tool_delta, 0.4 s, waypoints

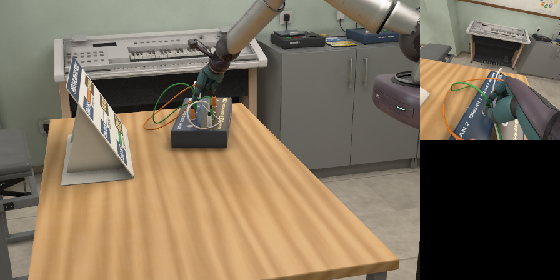R -61 500 1834, -46 89 0, 0 0 100, 0, tips 16 37 124, 16 55 125, 6 43 73, -10 40 65, -22 39 59. Base. Camera 615, -1 34 94, 100 3 0

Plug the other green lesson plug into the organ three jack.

R490499515500500500501t501514495i502487495m500500496r500500496l501501497 B500500500
